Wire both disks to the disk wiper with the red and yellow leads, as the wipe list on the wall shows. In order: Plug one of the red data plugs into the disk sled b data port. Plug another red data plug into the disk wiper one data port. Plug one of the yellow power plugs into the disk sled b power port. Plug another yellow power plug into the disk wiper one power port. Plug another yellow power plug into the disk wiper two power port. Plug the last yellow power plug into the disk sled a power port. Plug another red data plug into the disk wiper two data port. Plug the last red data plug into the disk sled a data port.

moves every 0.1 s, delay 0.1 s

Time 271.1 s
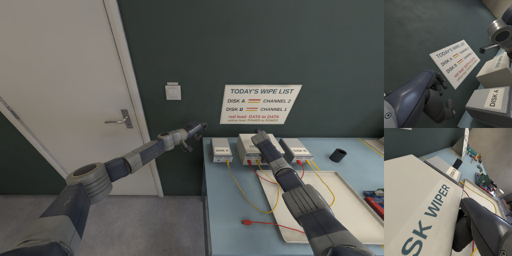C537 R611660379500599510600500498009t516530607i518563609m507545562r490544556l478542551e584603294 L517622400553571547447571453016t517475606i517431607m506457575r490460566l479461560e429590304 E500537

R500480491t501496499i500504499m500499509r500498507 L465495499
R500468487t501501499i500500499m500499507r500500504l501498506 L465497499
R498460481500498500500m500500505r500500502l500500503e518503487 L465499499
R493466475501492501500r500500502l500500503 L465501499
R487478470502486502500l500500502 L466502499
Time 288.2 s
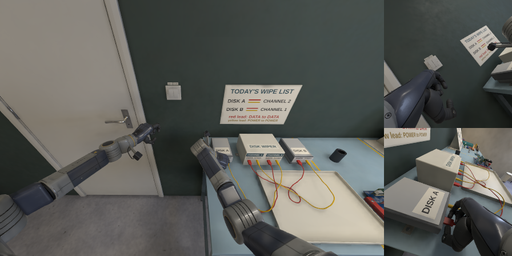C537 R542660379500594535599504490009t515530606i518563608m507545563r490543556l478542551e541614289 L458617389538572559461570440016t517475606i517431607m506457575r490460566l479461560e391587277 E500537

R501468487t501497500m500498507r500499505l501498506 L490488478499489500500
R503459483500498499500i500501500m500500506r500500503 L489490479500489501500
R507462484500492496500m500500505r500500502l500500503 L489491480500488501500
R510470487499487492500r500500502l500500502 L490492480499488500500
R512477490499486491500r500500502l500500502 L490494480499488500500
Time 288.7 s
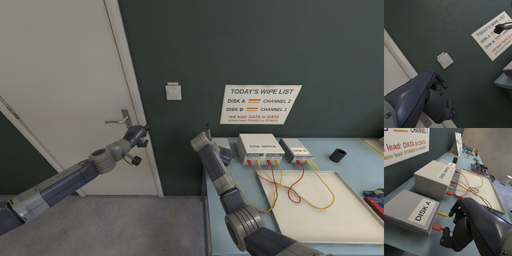C537 R543643373501594535600501496016t516525606i517569608m507544572r490541562l479540557e543618286 L451611378523572565475569432016t517475606i517431607m506457575r490460566l479461560e385586265 E500537

R512482492500485491500r500500502l501499502 L489496480499488501500
R512486492500485490500r500500502 L489498480499488501500
R512487493500485490500 L489498480499488500500
R512488494500485491500r500499501 L489498480500488500500e501509488
R512488494500485491500r500499501 L489499481500488501500e501509489
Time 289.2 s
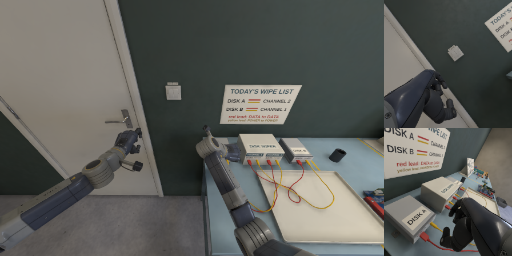C537 R549633369508593535596483524016t516525606i517569608m507543574r490541565l479539559e550624280 L444609368508574567492568427016t517475606i517431607m506457575r490460566l479461560e384590256 E500537

R512488494500485491500 L489499481499488500500
R512488494500485491500 L490499482499489500500
R512488494500485491500 L494499488499493500500
R512489494501485491500
R512489493502485491500
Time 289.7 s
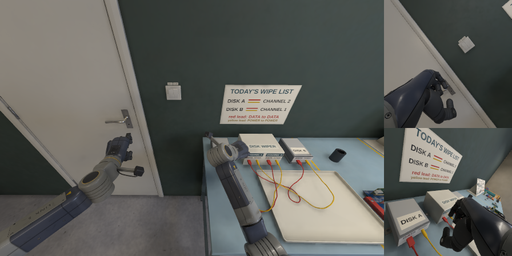C537 R555626366513592538580468550016t516525606i517569608m507543574r490540566l479539559e556629272 L437609359494574567506567426016t517475606i517431607m506457575r490460566l479461560e385595250 E500537

R513489493502485492500
R513488493502484492500
R512488493503484492500
R512488493504485492500
R512489493505485493500
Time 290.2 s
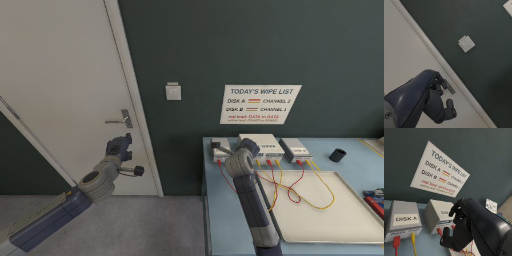C537 R562619363515587547553453571016t516525606i517569608m507543574r490540566l479539559e561634258 L437609359494575566507567426016t517475606i517431607m506457575r490460566l479461560e385595251 E500537

R512489493506485493500
R513489492506485493500
R513489492506485493500
R513489493506485494500
R513489493506484494500
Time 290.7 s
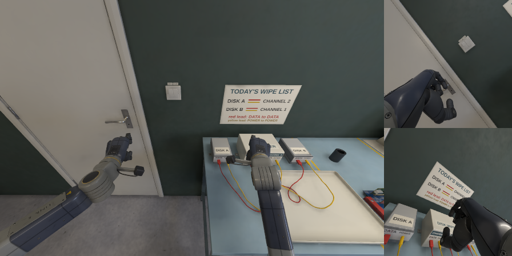C537 R568613360512580558527441576016t516525606i517569608m507543574r490540566l479539559e561636249 L437609359494575566507567426016t517475606i517431607m506457575r490460566l479461560e385595251 E500537

R512489493506485494500
R508493496505491496500
hold
R500500499
L500499499
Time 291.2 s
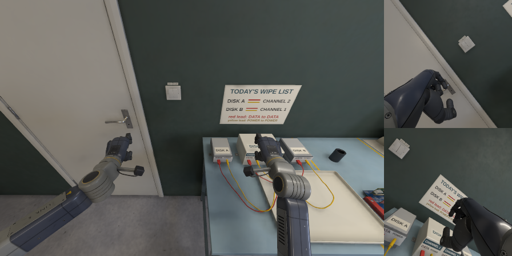C537 R572609359506574567506433574016t516525606i517569608m507543574r490540566l479539559e561637245 L437609359494575566507567426016t517475606i517431607m506457575r490460566l479461560e385595251 E500537

hold
hold
hold
hold
hold
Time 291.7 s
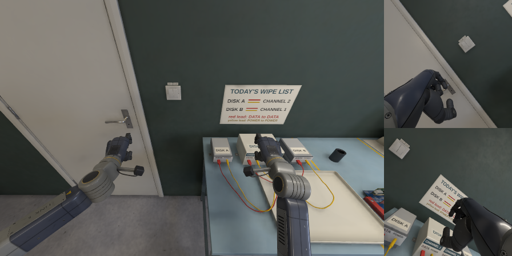C537 R572609359506574567506433574016t516525606i517569608m507543574r490540566l479539559e561637245 L437609359494575566507567426016t517475606i517431607m506457575r490460566l479461560e385595251 E500537

hold
hold
hold
hold
hold
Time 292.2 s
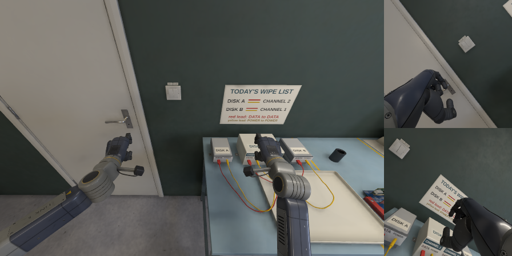C537 R572609359506574567506433574016t516525606i517569608m507543574r490540566l479539559e561637245 L437609359494575566507567426016t517475606i517431607m506457575r490460566l479461560e385595251 E500537

done
